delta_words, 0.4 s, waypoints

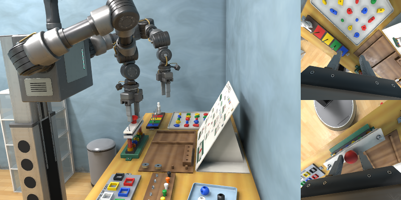R -96 361 1214, 0 100 0, 51 0 86, 46. L 64 320 1481, 0 100 0, 34 0 -94, 54. Base. Camera 502, -1 23 97, 100 6 0

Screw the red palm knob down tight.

R up 1 ccw 12 close 46 L right 0 B500500500
